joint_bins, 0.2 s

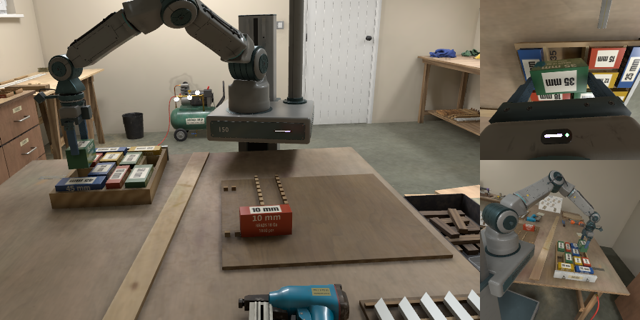R joints 17 58 -53 89 51 61 -12, 432 -437 146, 0 1 -100, -95 -32 0, 104. Torso joints 588. Base. Camera 1427 268 485, -92 -21 -34, -21 98 -3

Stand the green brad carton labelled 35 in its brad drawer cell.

139 135 130 119 131 129 133 217 128 128 128 128
